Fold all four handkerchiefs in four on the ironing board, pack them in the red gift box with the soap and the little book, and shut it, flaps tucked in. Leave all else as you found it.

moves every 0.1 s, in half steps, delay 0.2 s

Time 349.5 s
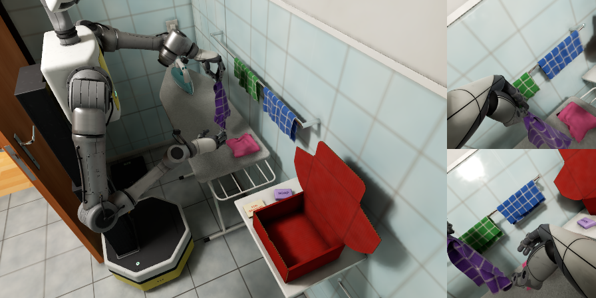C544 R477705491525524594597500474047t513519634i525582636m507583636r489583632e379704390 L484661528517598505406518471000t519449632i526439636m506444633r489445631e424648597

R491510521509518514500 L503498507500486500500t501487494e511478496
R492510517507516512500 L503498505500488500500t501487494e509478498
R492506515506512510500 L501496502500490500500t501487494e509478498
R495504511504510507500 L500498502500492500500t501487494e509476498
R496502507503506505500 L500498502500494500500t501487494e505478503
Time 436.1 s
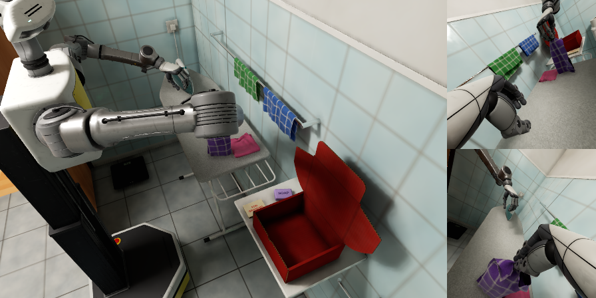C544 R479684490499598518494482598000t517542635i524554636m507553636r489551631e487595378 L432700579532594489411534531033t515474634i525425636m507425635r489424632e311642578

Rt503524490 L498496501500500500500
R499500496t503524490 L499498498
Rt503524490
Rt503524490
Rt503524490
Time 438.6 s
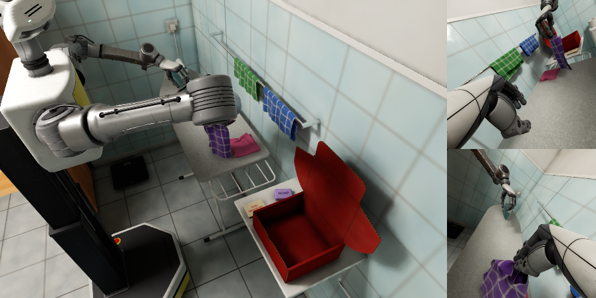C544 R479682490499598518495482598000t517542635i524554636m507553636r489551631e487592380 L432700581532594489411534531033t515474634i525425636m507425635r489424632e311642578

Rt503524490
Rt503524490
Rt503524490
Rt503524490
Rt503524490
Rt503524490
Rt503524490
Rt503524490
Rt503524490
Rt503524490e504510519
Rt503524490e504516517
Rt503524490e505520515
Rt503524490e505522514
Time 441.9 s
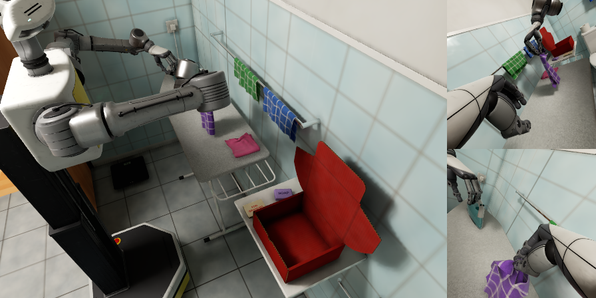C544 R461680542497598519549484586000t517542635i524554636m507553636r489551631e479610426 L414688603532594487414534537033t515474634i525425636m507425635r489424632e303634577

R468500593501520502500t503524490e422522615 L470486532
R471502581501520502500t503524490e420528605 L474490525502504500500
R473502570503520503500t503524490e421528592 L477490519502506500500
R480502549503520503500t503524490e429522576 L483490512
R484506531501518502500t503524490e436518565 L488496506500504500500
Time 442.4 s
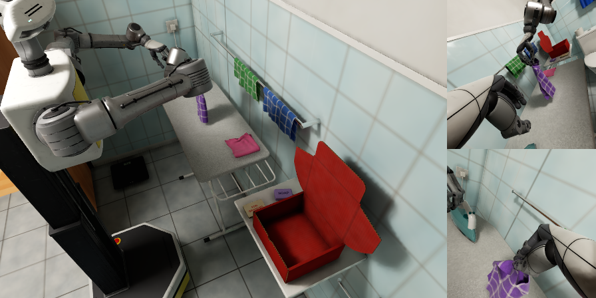C544 R454681565497598520562486577000t517542635i524554636m507553636r489551631e464614449 L408686612531594486415534541033t515474634i525425636m507425635r489424632e304632577

R484510515500514500500t503524490e445518551
R481518502500510500500t503524490e456524539
R475524492500510502500t503524490e462526532 L495498495
R470530489498508501500t503524490
R468530486498506501500t503524490
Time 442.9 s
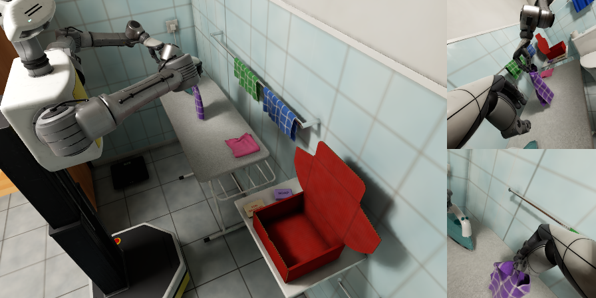C544 R450684572497598521572488568000t517542635i524554636m507553636r489551631e456616456 L406685613531594485416534543033t515474634i525425636m507425635r489424632e305632578

R469526484497506503500t503524490
R469524483497506503500t503524490
R467522482497506503500t503524490
R464522479497504503500t503524490
R462522479495504503500t503524490
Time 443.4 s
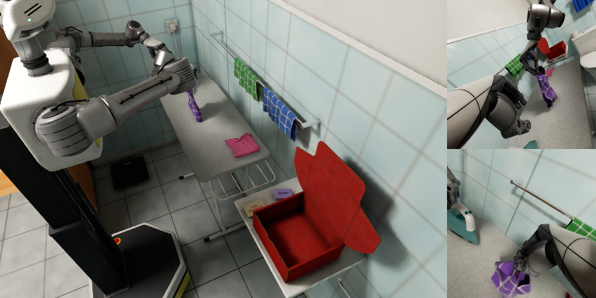C544 R442691569496598519577491564000t517542635i524554636m507553636r489551631e454620458 L406685613531594485416534543033t515474634i525425636m507425635r489424632e305632578

R459522480495504503500t503524490e465518525
R459520480497504503500t503524490
R461518481497504503500t503524490
R462520479497504503500t503524490
R464520479t503524490
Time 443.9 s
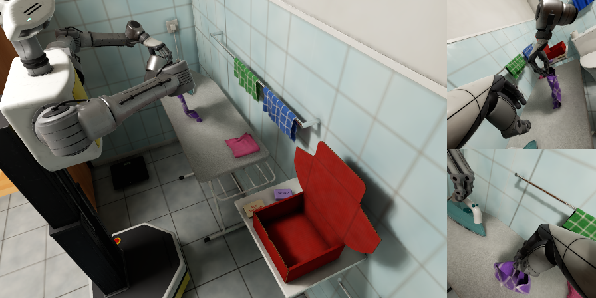C544 R431697564493598516579496561000t517542635i524554636m507553636r489551631e452623459 L406685613531594485416534543033t515474634i525425636m507425635r489424632e305632578

R465518482498502501500t503524490
R463518481498502501500t503524490
R463516481498502501500t503524490
R465516482498502501500t503524490e475542509
R469514483t503524490
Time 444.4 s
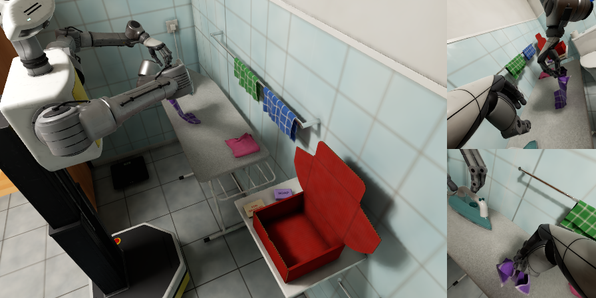C544 R421702560492599515581498559000t517542635i524554636m507553636r489551631e449627461 L406685613531594485416534543033t515474634i525425636m507425635r489424632e305632578

R473512483500502502500t503524490
R476508486t503524490e478530507
R480508489t503524490e475538509
R484508490t503524490e475536509
R488506491t503524490
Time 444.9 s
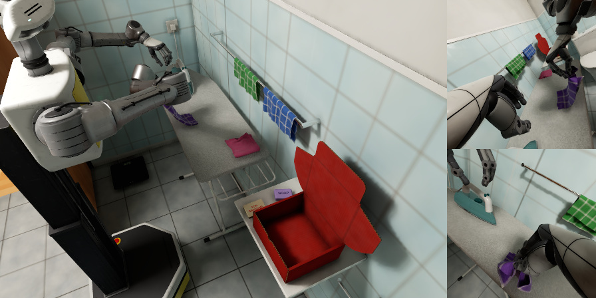C544 R415705558490599514582500558000t517542635i524554636m507553636r489551631e448635460 L406685613531594485416534543033t515474634i525425636m507425635r489424632e305633578

Rt503524490
Rt503524490
R497500495t503524490
Rt503524490
Rt503524490
Rt503524490
Rt503524490
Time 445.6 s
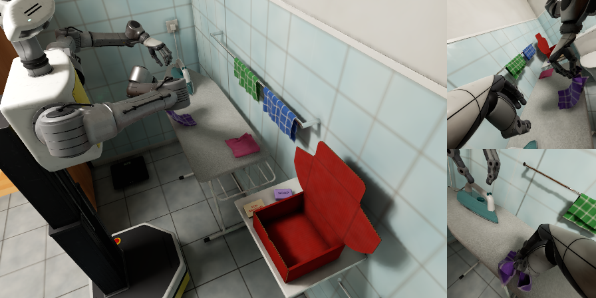C544 R413705557490599514582500558000t517542635i524554636m507553636r489551631e447637460 L406685613531594485416534543033t515474634i525425636m507425635r489424632e305633578

Rt503524490
Rt503524490
Rt503524490
R496500491500502500500t503524490
R491500484t503524490
R485500478500504500500t503524490
R480502471500506502500t503524490
R479504475t503524490
R487506485498504501500t503524490
R496514493498504501500t503524490
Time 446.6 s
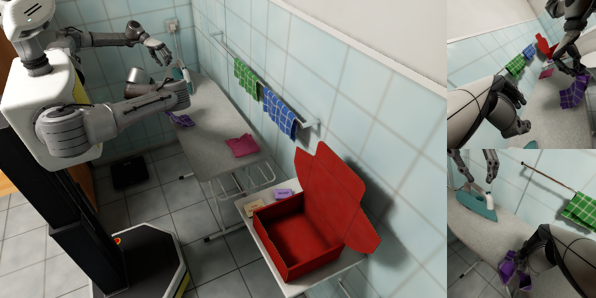C544 R410705553490598515584500555000t517542635i524554636m507553636r489551631e448639459 L406685613531594485416534543033t515474634i525425636m507425635r489424632e305633578

R499524496497504503500t503524490
R500532498497504503500t503524490
R500540498497502503500t503524490
R500540498497502503500t503524490e473520510
R500532498t503524490e475514511
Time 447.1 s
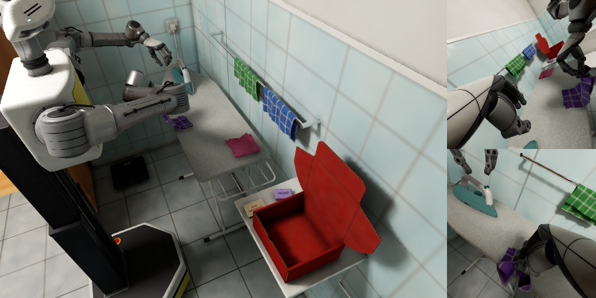C544 R410711552488598513585504552000t517542635i524554636m507553636r489551631e446643459 L406685613531594485416534543033t515474634i525425636m507425635r489424632e305633578

R500520498t503524490
R501510496t503524490
Rt503524490
Rt503524490
Rt503524490
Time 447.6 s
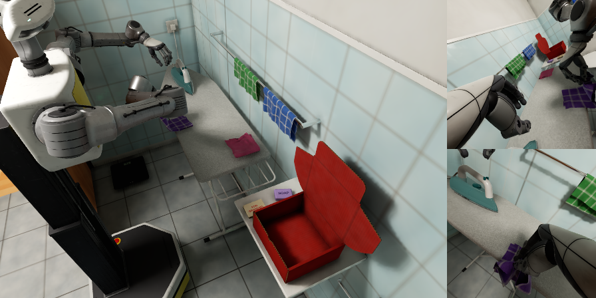C544 R410717553487598512586505552000t517542635i524554636m507553636r489551631e444645459 L406685613531594485416534543033t515474634i525425636m507425635r489424632e305633578

Rt503524490
Rt503524490
R501500496501500502500t503524490
R506502499t503524490
R516506502501500502500t503524490
R523510505503500505500t503524490
R527512506503500507500t503524490
R527512506504498507500t503524490
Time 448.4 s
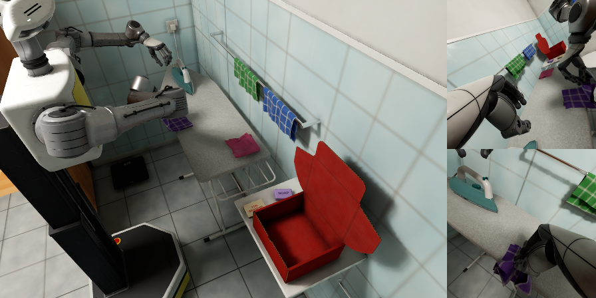C544 R413719554484598513585507552000t517542635i524554636m507553636r489551631e446646458 L406685613531594485416534543033t515474634i525425636m507425635r489424632e305633578

R529514507504498507500t503524490
R531518507504498509500t503524490e491512502
R528520504504500509500t503524490e488512506
R526520504504500511500t503524490
R526522504504500511500t503524490
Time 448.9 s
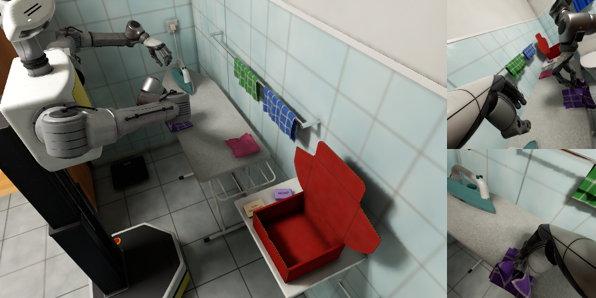C544 R420722557477596515584512553000t517542635i524554636m507553636r489551631e449648454 L406685613531594485416534543033t515474634i525425636m507425635r489424632e305633578

R526524504504500511500t503524490
R524526502502500509500t503524490
R522526501502500509500t503524490
R520526503502500509500t503524490
R518528500500502508500t503524490
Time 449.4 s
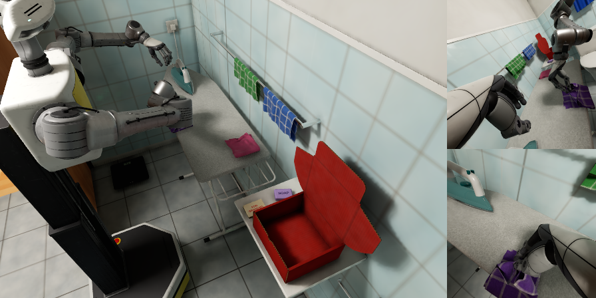C544 R427729559468593517582518554000t517542635i524554636m507553636r489551631e449653452 L406685613531594485416534543033t515474634i525425636m507425635r489424632e305633578

R516526500501502506500t503524490
R513524499501502506500t503524490
R509518496t503524490
R505510495501500502500t503524490
R499504494t503524490
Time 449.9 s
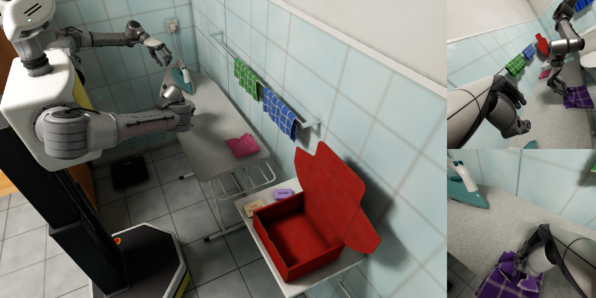C544 R431736561462591517581524553000t517542635i524554636m507553636r489551631e447657451 L406685613531594485416534543033t515474634i525425636m507425635r489424632e305633578

R497502493t503524490
Rt503524490
Rt503524490
Rt503524490
Rt503524490
Rt503524490
Rt503524490
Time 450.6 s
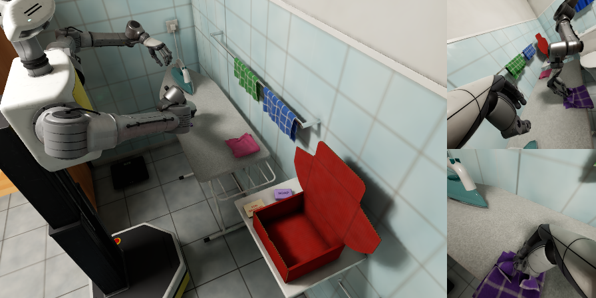C544 R432737561461590518581525553000t517542635i524554636m507553636r489551631e447657451 L406685613531594485416534543033t515474634i525425636m507425635r489424632e305633578

Rt503524491
Rt502518494i498490496m500496497r500503501
R499500494500500498500t501510497i500496498m500499498r500504501
R501498496t500500499i501505500m500506499r500508500
R501498496500500498500t500502500i500500499m500502499r500503500
R503498495502500499500t500498500i499503499m500504499r500505500
R505500495r500502500
R507500496502500499500t499495499i500506499m500506500r500505500e474496523
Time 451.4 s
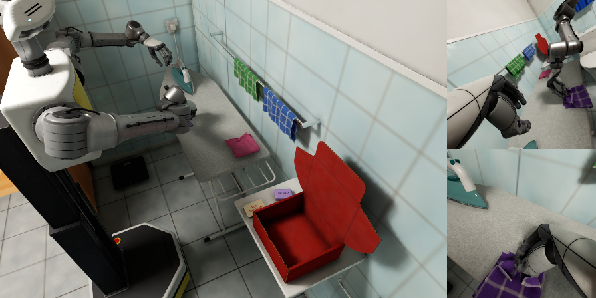C544 R433736561462591519582523553000t517542635i525559635m507559635r489559631e447657451 L406685613531594485416534543033t515474634i525425636m507425635r489424632e305633578

R507498497503500497500t500498500i500502500m500501500r500502500e474496523
R509498498503500497500t499496500i500503500m500503500r500504500
R511498498503500497500i500502501r500503500
R516498500505498495500t499494500i500505500m500506500r500506500
R521498499506498493500t500499500i500502500m500502500r500502500
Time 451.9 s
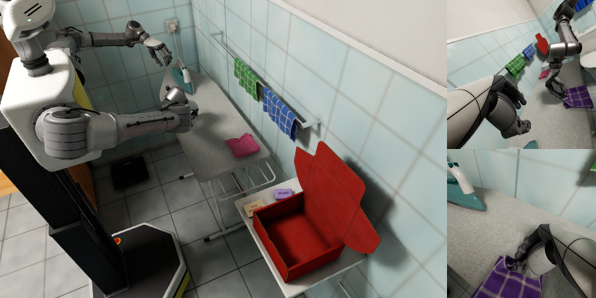C544 R435736563464591521582520554009t516538634i525563635m507563635r489564631e447657451 L406685613531594485416534543033t515474634i525425636m507425635r489424632e305633578

R525500500506498493500t499497500i500504500m500504500r500504500
R527500500506496493500t500499500i500502500m500501500r500501500
R525498500508496494500t499495500i500505500m500505500r500505500
R521494497508496492500
R523482491509494490500
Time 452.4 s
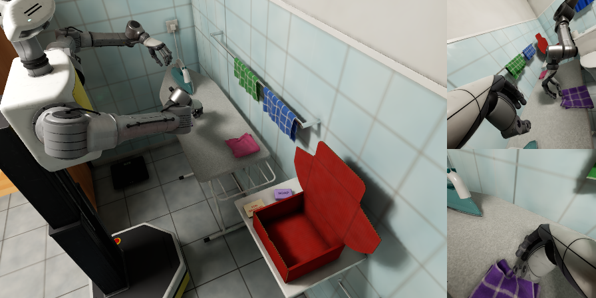C544 R442736565469592525581512557019t516533634i525569635m507568635r489569631e448658450 L406685613531594485416534543033t515474634i525425636m507425635r489424632e305633578

R522470487511492490500
R521464480512492493500t500499500e518486494
R518462477512490493500
R517462471512492493500
R514462466512492494500
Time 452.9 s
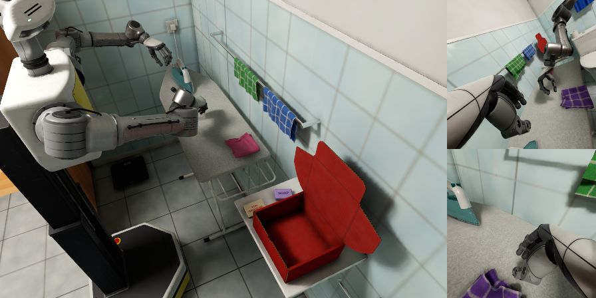C544 R449728563475591532578499563025t515530634i525571635m507571635r489572631e457655443 L406685613531594485416534543033t515474634i525425636m507425635r489424632e305633578

R515462462511492496500
R515462460511494496500
R513468464511494496500
R509474469509496498500
R505482477504496499500e507490497
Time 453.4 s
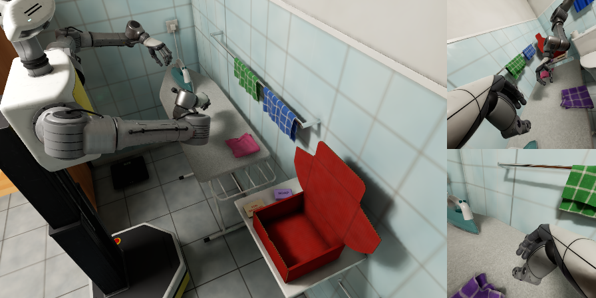C544 R454718555477589540574488567025t515530634i525571635m507571635r489572631e467655430 L406685613531594485416534543033t515474634i525425636m507425635r489424632e305633578

R502490484502498500500
R500496492502498500500
hold
hold
R500498492500502500500 L497498493498498500500
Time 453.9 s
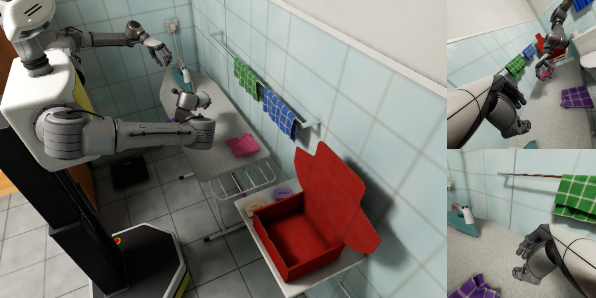C544 R455715552477588542572486568025t515530634i525571635m507571635r489572631e470654427 L406685613531594485416534543033t515474634i525425636m507425635r489424632e305633578

R503496488502504500500 L499500494496496499500
R506494485504506501500 L502500492494494501500
R509494479507508504500 L506500493490492500500
R513490472509510504500 L511500490486488499500
R518488467511512505500 L515502487482484498500i500501500m500501500r500501500
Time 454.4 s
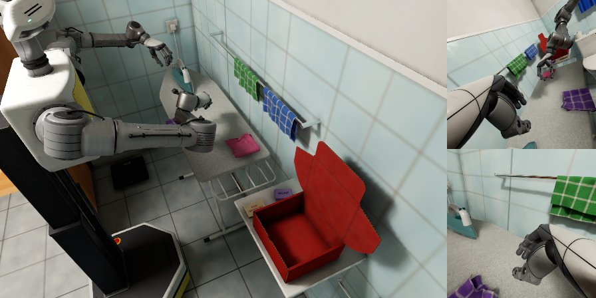C544 R456713550478586546575485564025t515530634i525571635m507571635r489572631e471656423 L408685613531593481415536538033t515474634i525425636m507425635r489424632e306634578

R523486462513516507500e497524477 L518502486478482499500t500499500
R526486461515518508500e496526474 L523504483476480498500
R530482460515520508500 L527504482474478498500
R528484459515518508500 L529504480474478498500t500499500i500501500m500501500r500501500
R528484461517518508500 L531504481472478498500t500497500i500502500
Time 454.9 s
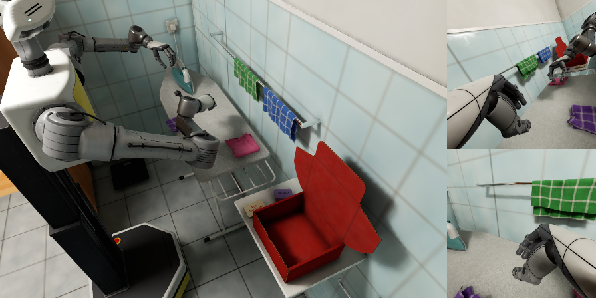C544 R464708541481578560586483549025t515530634i525571635m507571635r489572631e472663411 L415686609537587466410543512031t515473634i525426636m507426635r489425631e307639577

R529486464517520508500 L534504479474478498500t500493499i500505499m500503499
R528486468517520508500e485530484 L534504477474476496500t499500500i500501500m500501500
R530488468517520508500e486526489 L535504475474476496500t500502500r500501500
R530486470517520508500 L537506474472478498500
R530488470517520508500 L539504474474478498500t500500501m500501500r500501500
